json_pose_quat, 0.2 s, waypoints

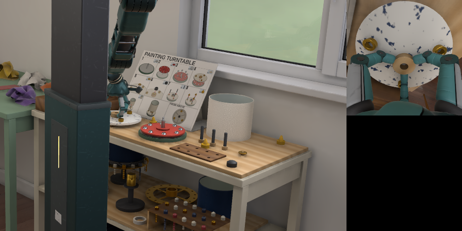R 313 504 818, 0 0 -100, -94 -34 0, 42, tips 0 -29 137, 25 14 136, -26 15 136. Base. Camera -869 -1530 1449, 57 78 -25, 82 -57 6
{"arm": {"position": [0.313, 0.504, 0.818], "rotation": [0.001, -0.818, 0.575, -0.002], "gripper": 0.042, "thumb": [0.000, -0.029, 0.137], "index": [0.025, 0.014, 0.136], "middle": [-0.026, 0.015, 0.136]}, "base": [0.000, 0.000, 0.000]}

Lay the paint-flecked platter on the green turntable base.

{"arm": {"position": [0.313, 0.503, 0.820], "rotation": [0.001, -0.817, 0.576, -0.002], "gripper": 0.027, "thumb": [0.000, -0.016, 0.130], "index": [0.005, 0.002, 0.123], "middle": [-0.006, 0.003, 0.123]}}
